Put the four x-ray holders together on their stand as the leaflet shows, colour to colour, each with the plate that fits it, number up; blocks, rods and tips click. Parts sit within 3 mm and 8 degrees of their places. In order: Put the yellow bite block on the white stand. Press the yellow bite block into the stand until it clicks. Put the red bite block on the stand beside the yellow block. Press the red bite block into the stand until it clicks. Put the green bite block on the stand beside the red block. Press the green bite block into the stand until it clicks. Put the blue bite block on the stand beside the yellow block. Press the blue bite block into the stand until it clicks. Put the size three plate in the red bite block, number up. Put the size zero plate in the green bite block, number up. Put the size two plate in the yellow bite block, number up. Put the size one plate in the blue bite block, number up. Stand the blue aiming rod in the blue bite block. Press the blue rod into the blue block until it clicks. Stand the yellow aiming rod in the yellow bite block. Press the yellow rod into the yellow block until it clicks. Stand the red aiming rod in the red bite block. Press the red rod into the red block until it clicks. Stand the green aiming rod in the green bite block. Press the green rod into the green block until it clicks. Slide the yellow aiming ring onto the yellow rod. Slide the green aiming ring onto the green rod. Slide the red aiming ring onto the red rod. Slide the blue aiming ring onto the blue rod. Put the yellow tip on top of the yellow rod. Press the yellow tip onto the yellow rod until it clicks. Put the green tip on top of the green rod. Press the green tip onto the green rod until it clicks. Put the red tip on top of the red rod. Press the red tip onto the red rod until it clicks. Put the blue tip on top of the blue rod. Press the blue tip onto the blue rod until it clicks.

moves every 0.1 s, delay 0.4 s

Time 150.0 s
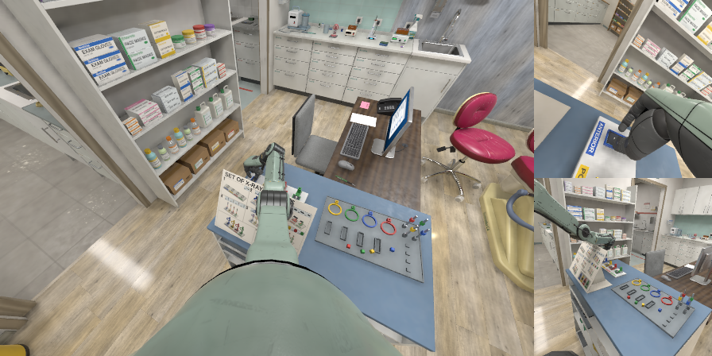C551 R482702421497600497418500557005t520539649i521573651m508552589r487549580e508626326

hold
R500497499499498498500t500498500i500502500
R499496498499496495500t500496500i499504500
R497497497498493492500
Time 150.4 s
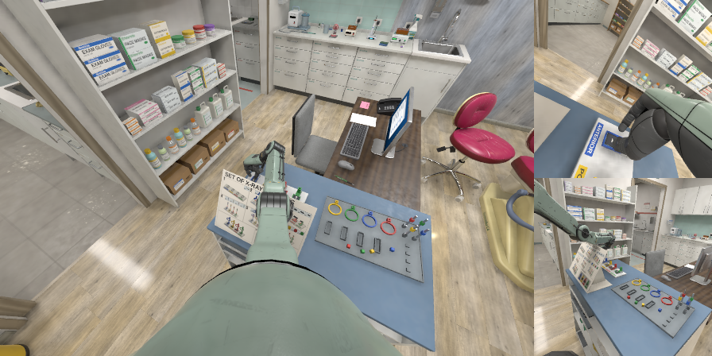C551 R482700421497600496418500557005t519539649i521573651m507552589r487549580e508627326

R497500495497491490500
R497503496497492492500
R498506497498495495500
R500504499499498497500
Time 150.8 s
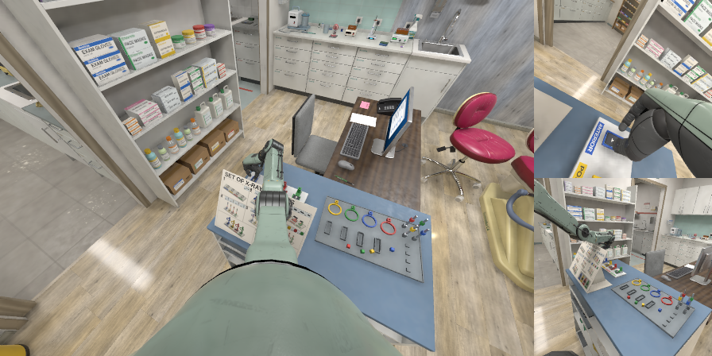C551 R482699420504600495415506552010t519536649i521576651m507552590r487548580e506625327

R500501500500499499500
hold
hold
R500503499
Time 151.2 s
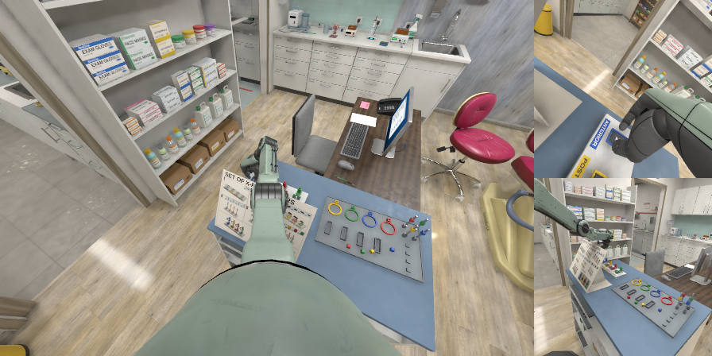C551 R482701419514599493412516545011t519535649i520577651m507552590r487548580e504620330

R500505499
R502505499
R503503499
R505502497
R505500497
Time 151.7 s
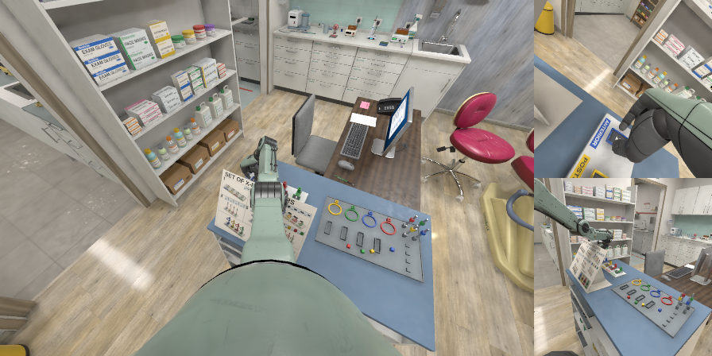C551 R482702419514599493412516544011t519535649i520577651m507552590r487548580e504620331

R504499498
R502500499500500499500i500500499
hold
hold
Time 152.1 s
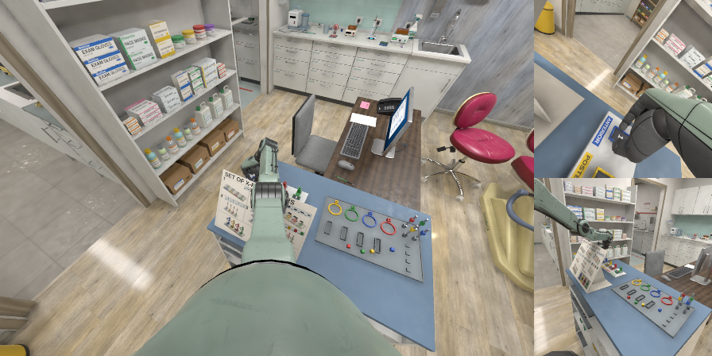C551 R483703418514599493412515544011t519535649i520578651m507552590r487548580e505622329

R501496500i500498499
R501492500i500497499
R500490500i500499500
R499490499
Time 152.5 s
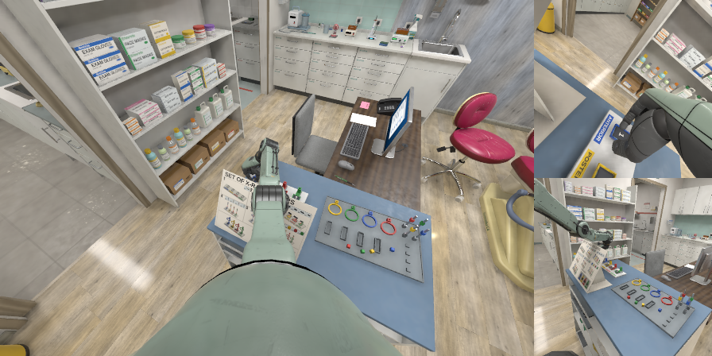C551 R484703418514599493412516544012t519535649i520579650m507552590r487548580e505622329

R499493500i500501501
hold
hold
hold
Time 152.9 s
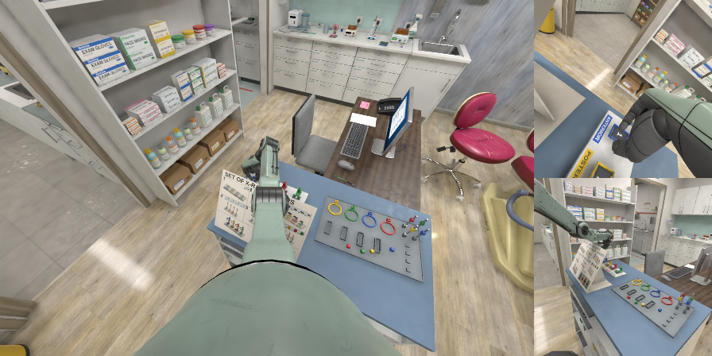C551 R484700418514599493412516544011t519535649i521577650m507552590r487548580e505624328

R501490501500501501500t501499500
R502479503501503501500
R505467509502511503500t500499500
R509460514503519505500
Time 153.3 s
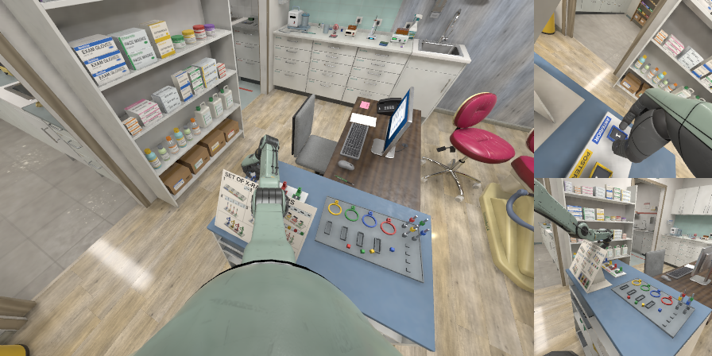C551 R484698418514599493412516544011t519535649i521578651m507552590r487548580e505624328

R512461519505524507500
R512471520505526507500
R509485516504521505500
R506496511503513503500
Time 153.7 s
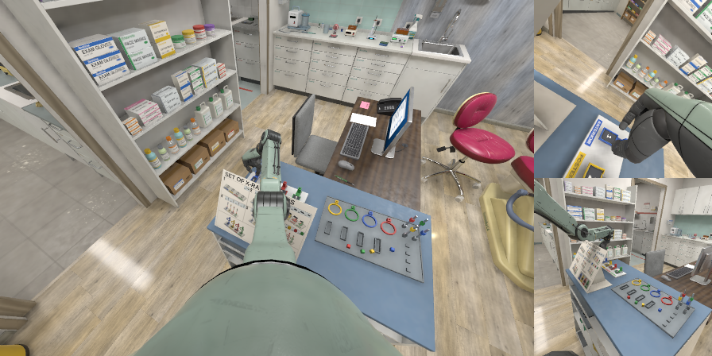C551 R486685422509599494420510558012t520534649i521578651m507552590r487549580e506627325

R502502505502506501500
R501501501
hold
hold
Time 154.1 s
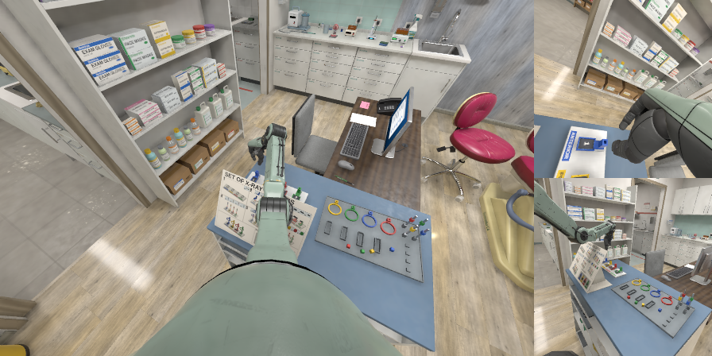C551 R489677429499600499440501580012t519534649i521578651m507552590r487549580e508630323

hold
B500500496
B500500489
B500500480
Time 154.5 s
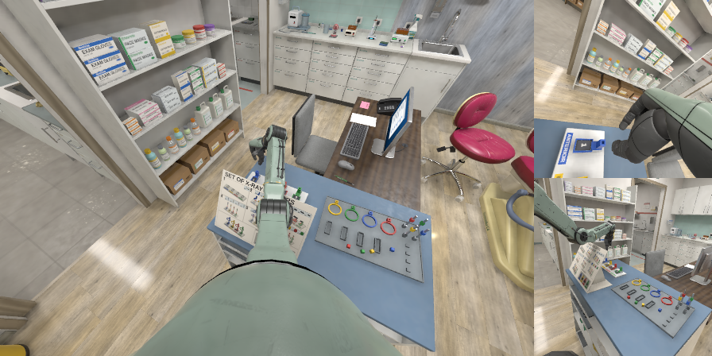C551 R489677429500600500442500581012t519534649i521578651m507552590r487549580e508631322

B500500472
R502500500 B500500464
B500500458
B500500452
R501499500 B500500447
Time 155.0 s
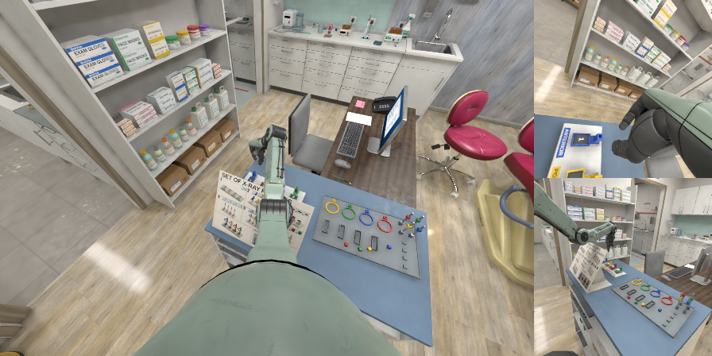C551 R489677429500600500442500581012t519534649i521578651m507552590r487549580e509631322

B500500442
B500500438
B500500436
B500500434
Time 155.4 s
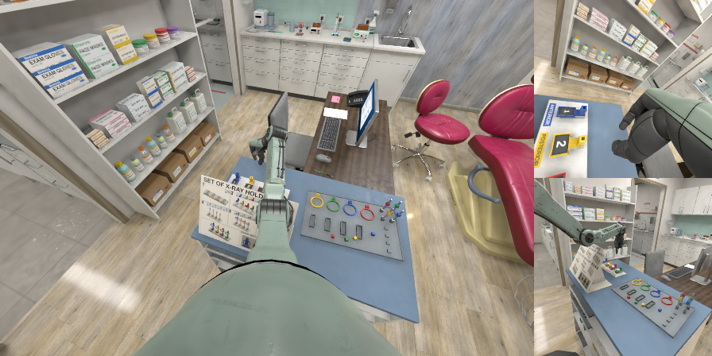C551 R490677429500600500442500581012t519534649i521578651m507552590r487549580e510631322

R500500500 B500500434
B500500434
B500500436
B500500439
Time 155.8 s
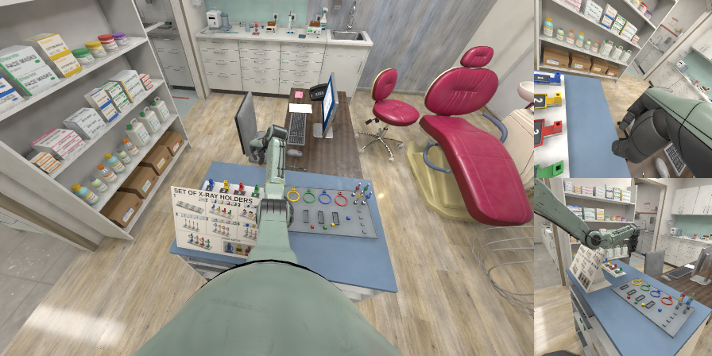C551 R490677429500600500442500581012t519534649i521578651m507552590r487549580e511631322

B500500442
B500500446
B500500452
R499500500 B500500458
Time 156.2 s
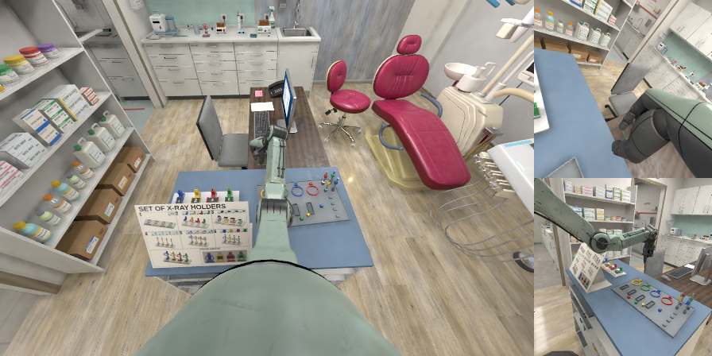C551 R490677429499600500442500581012t519534649i521578651m507552590r487549580e510631322

B500500464
B500500472
R499500499 B500500480
R498500499 B500500488
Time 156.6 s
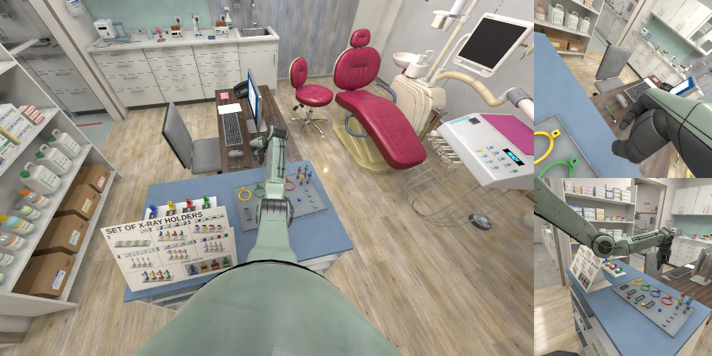C551 R490677429499600500442500581012t519534649i521578651m507552590r487549580e510631322

R498500500
hold
hold
hold
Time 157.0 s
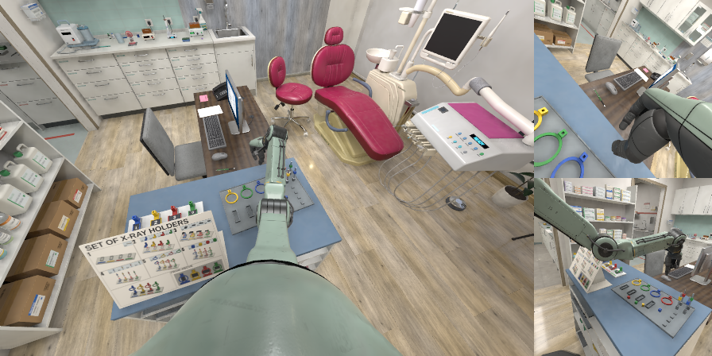C551 R490677429499600500442500581012t519534649i521578651m507552590r487549580e508631322

hold
R507495499500501500500
R517491499500503500500
R531492498500505500500
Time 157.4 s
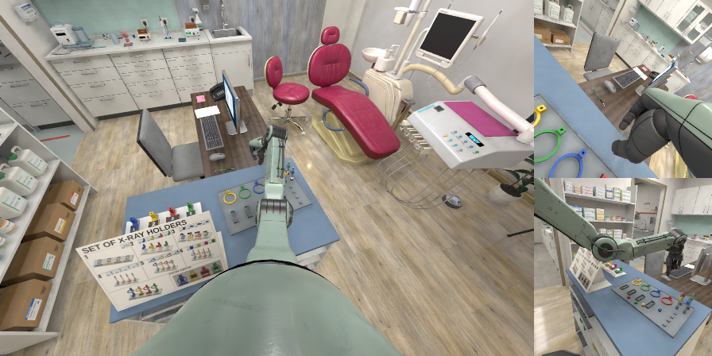C551 R489677429500600500442500581012t519534649i521578651m507552590r487549580e508631322

R543494497500506500500
R550497497500507500500
R552500497500508500500
R552503497499508500500
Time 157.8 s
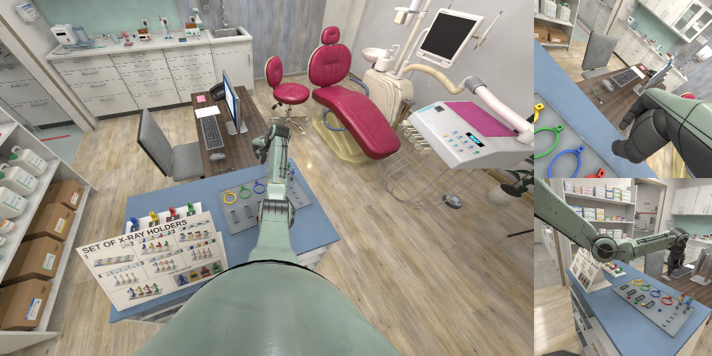C551 R497675429500600500445500584012t519534649i521578651m507552590r487549580e511632321

R551506497499508499500
R548509498500508499500
R544512498500507499500
R530514498500505499500
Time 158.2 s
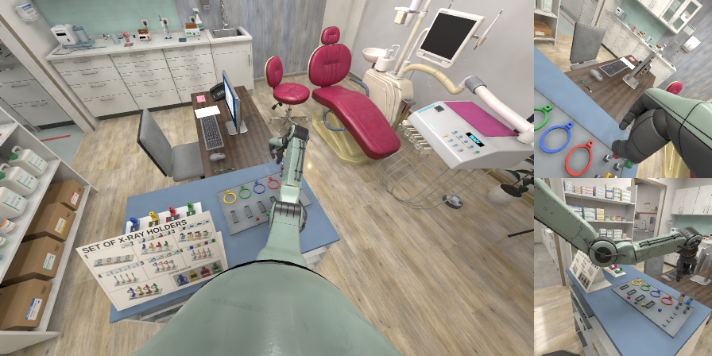C551 R519674428499600500455500589012t519534649i521578651m507552590r487549580e520632320

R516515499
R505510499
R500503500
R499500500
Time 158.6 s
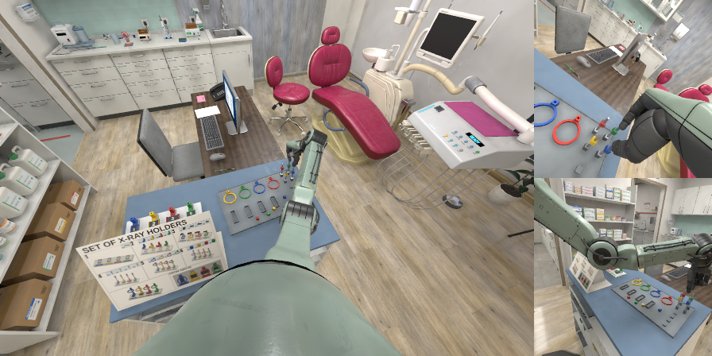C551 R537679427500600500464500593012t519534649i521578651m507552590r487549580e527631319

hold
hold
hold
R499509500500501500500
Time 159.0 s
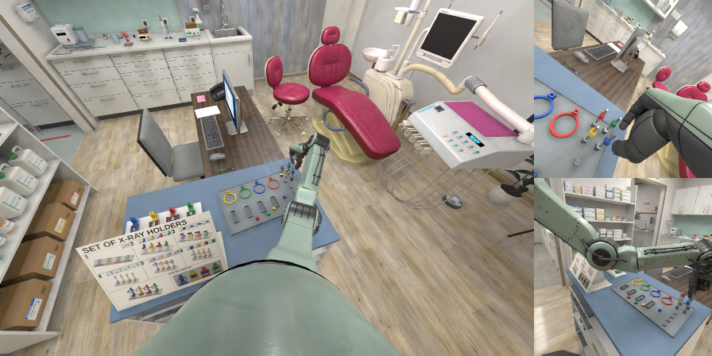C551 R539682427500600500465500594012t519534649i521578651m507552590r487549580e528631319

R498518500
R498524499
R499525500501500501500
R499522500
R500516500
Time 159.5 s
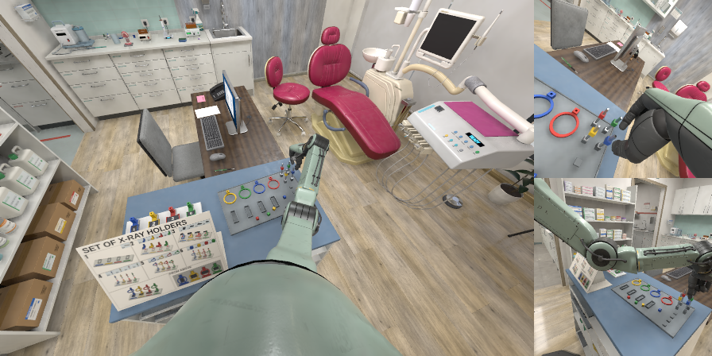C551 R539686427500600500466501594012t519534649i521578651m507552590r487549580e528631318

R500508499
hold
hold
R500500500
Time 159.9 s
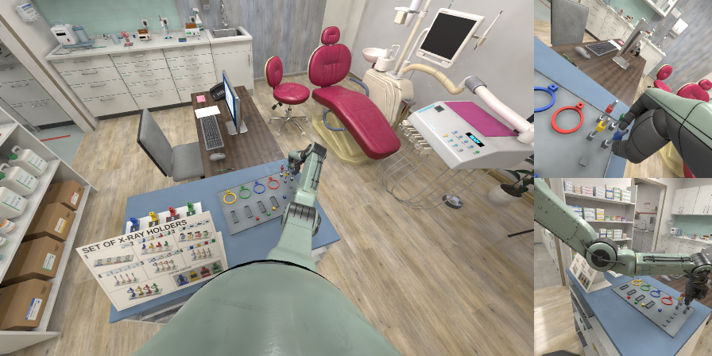C551 R538695427499600500466500594012t519534649i521578651m507552590r487549580e528631318

Rt500503500i500497500
Rt500506500i500493500
hold
Rt500505500i501493500
Rt500505500i501493500
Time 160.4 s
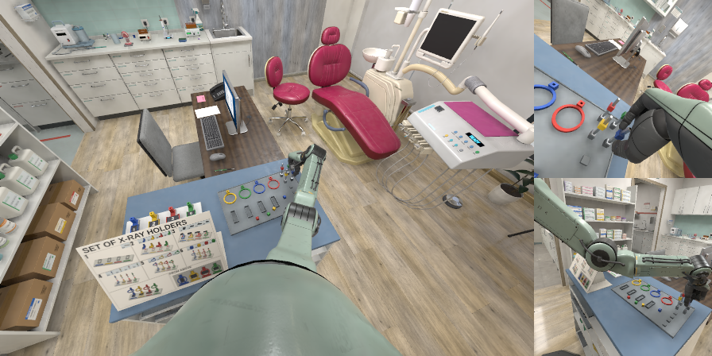C551 R538696427499600500466499594012t519534649i521578651m507552590r487549580e528632318

Rt500502500i501495500
Rt500504498i500495498m500500499r500500499
Rt501507497i501493497m501500496r500500496
R500499500
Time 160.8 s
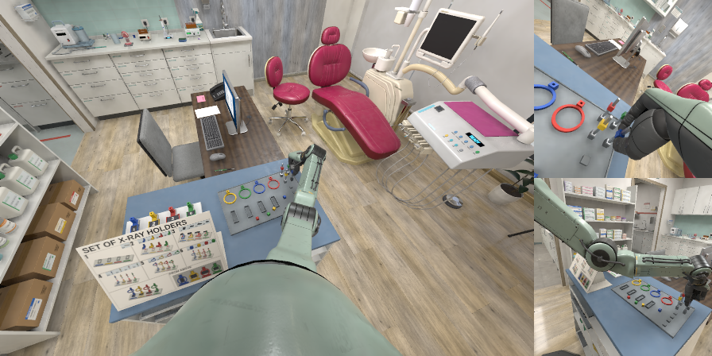C551 R538696427499600500466499594003t520540649i521571651m507552590r487549580e528632318

R500491500t501509498i501492498m500500496r500500496
R499480500m500500496r500500497
R495466501m500500496r500500497
R489456502m500500496r500500497
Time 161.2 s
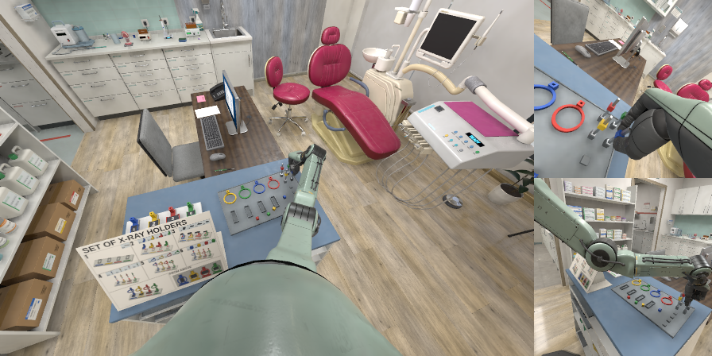C551 R538696427499600500466499594002t520540648i521569650m508552587r487549577e528632318

R478453503500501500500m500500496r500501497
R467457503
R456464501500500500500m500501498r500501498
R448470500
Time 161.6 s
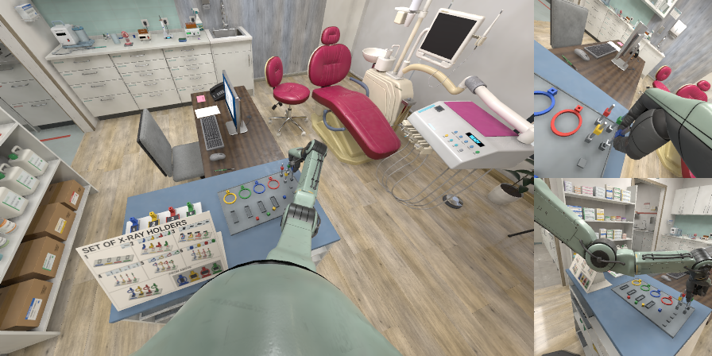C551 R537685427500600501466499594001t520541649i521569651m508552582r487549573e527632318

R443477497500500500500
R441481494501501500500m500500499r500501499
R441487491
R441491489500500501500
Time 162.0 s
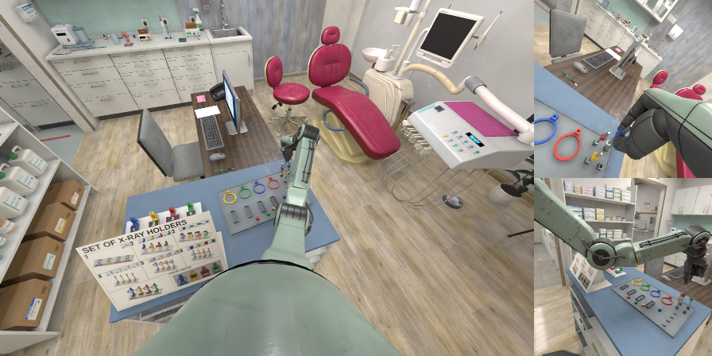C551 R521667428500600502466498594001t520541649i521569651m508553579r487550570e518634319

R441494487500500501500
R442496485
R441498483501500501500
R441500481
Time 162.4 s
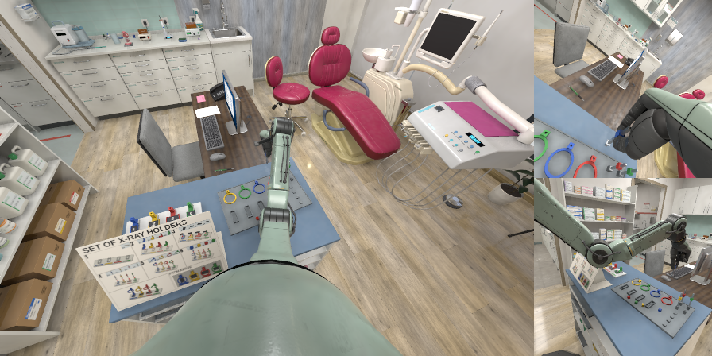C551 R495660424500600503468497595002t520541649i521569651m508553578r487551569e506638316

R442501479
R443502478500501501500
R444504478
R444505477
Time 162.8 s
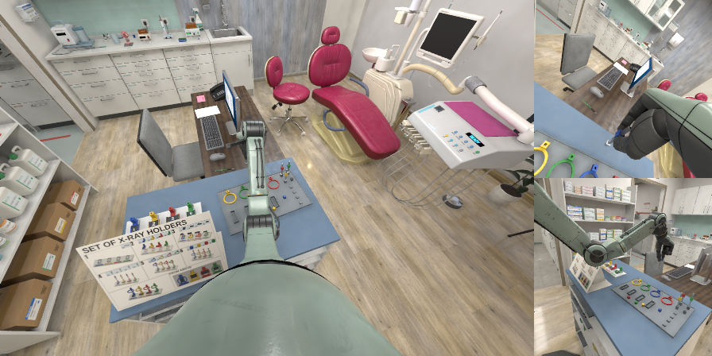C551 R469659417499600504468496595002t520541649i521569651m508553578r487551569e494642311

R445505476
R445505475500500501500
R445506474
R446508473
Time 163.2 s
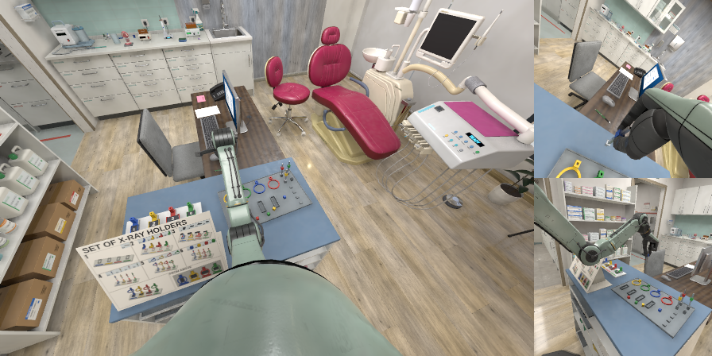C551 R444660407498600505469495595002t520541649i521569651m508553578r487551569e482644305

R447508473499501501500
R446508472
R446508472
R447509471
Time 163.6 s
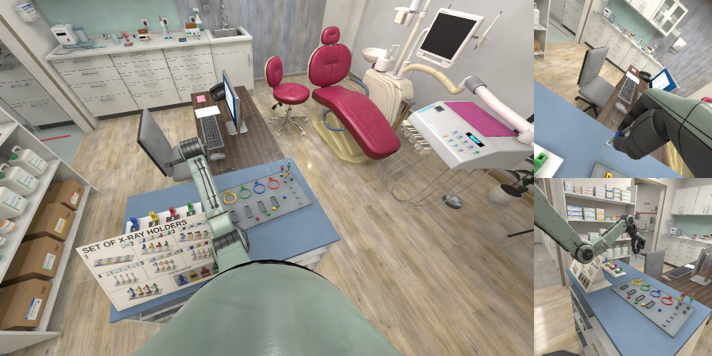C551 R420662396498600505469495595002t520541649i521569651m508553578r487551569e472645298

R447509471500500500500
R447510471
R448510471500501500500
R447510471
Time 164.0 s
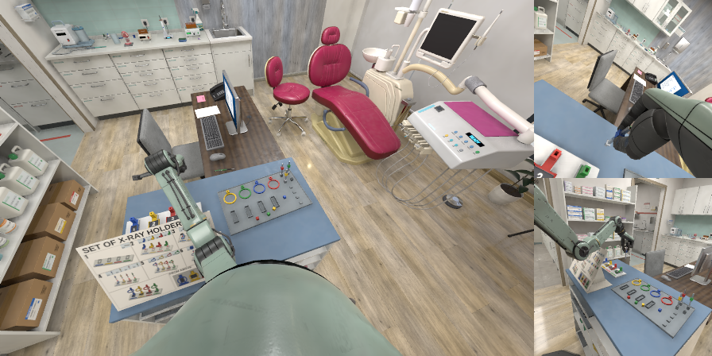C551 R396666383497600504470496595002t520541649i521569651m508553578r487551569e462644292

R447512471
R448512472500500500500
R452512475
R457512478
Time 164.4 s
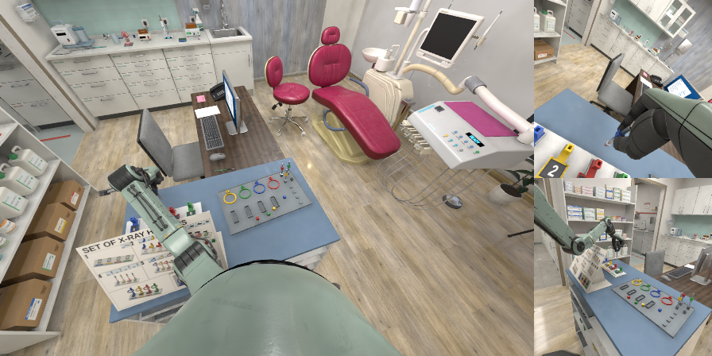C551 R373671370498600504471496596002t520541649i521569651m508553578r487551569e450639287

R471512485
R485511493500500501500
R495507498
hold
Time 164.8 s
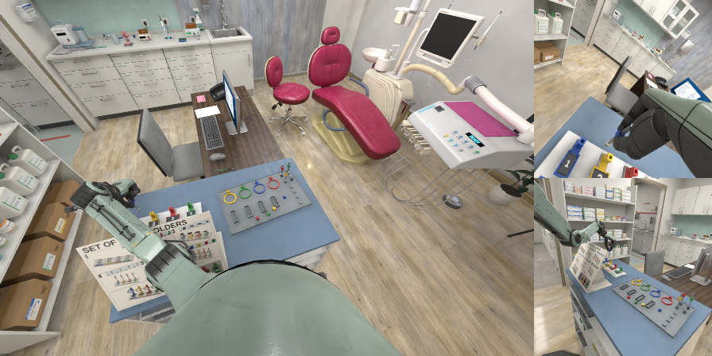C551 R351677358499600503472497596002t520541649i521569651m508553578r487551569e437630284

hold
hold
hold
hold
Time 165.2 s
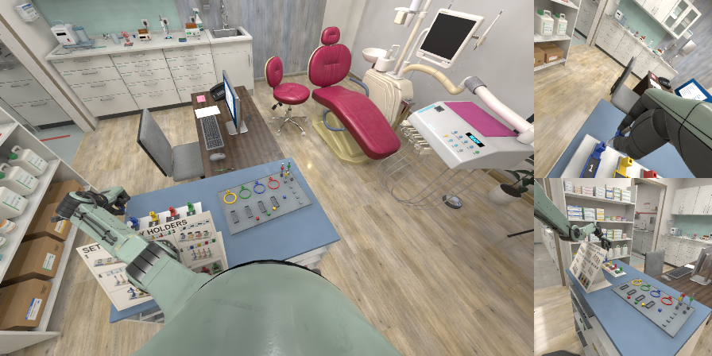C551 R345680354498600503472497596002t520541649i521569651m508553578r487551569e434627283

hold
R501499501
hold
hold
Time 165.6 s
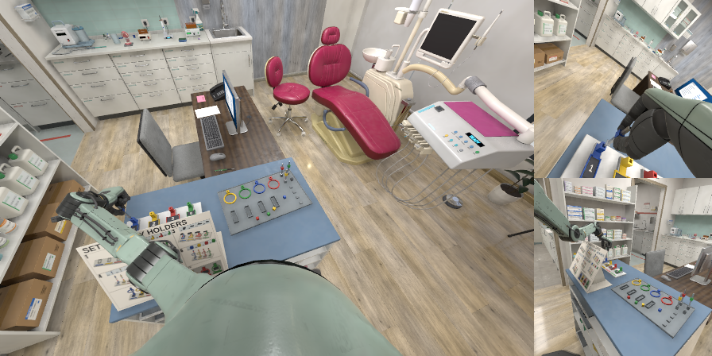C551 R345681354498600503472496596002t520541649i521569651m508553578r487551569e434628283

hold
R500501499501501500500
R499502499
R499503499
R500503499
R501505499
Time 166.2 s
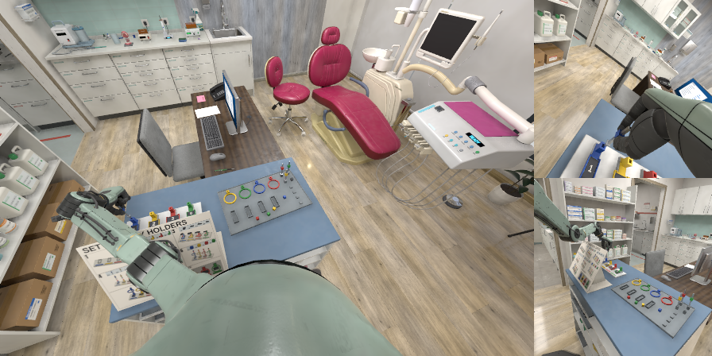C551 R345680355498600503472496596002t520541649i521569651m508553578r487551569e434628283

R500505500
R500505500
R500505500
R500507500
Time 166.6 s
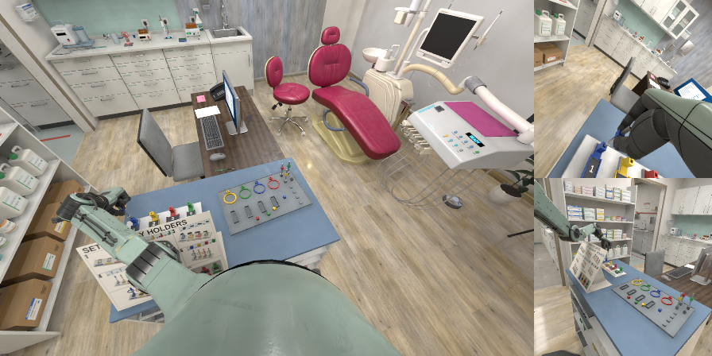C551 R345682354498600504473496596002t520541649i521569651m508553578r487551569e434628283

R500506500
hold
hold
hold
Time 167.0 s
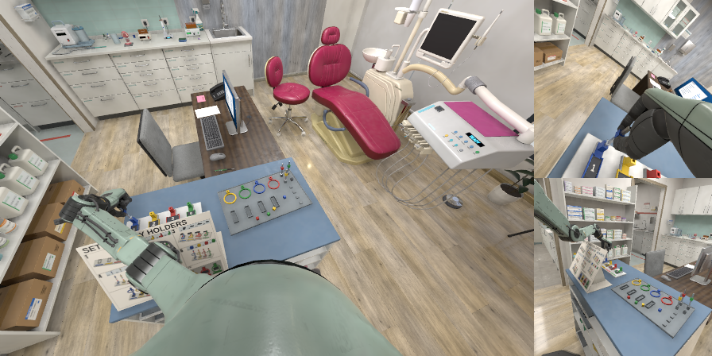C551 R345685354498600504472496596002t520541649i521569651m508553578r487551569e434628283

R501500500t501504499i501495498
R501501500t500499500i500499500
R500501500i500501500
R500501500i500501500
R500500500t500499500i500501500
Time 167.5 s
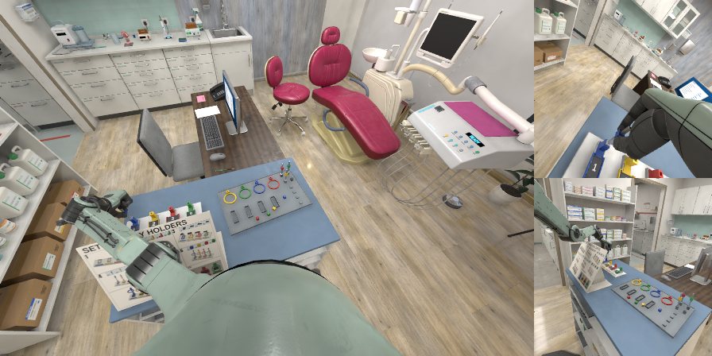C551 R345686354498600504473496596002t520541649i521569651m508553578r487551569e434628283

R500498500i500501500
R500492500t500495500i499505500m500500501r500500501
R500486500t500493500i499509499m500498504r500498505
R501478500i499507499m500497505r500498507
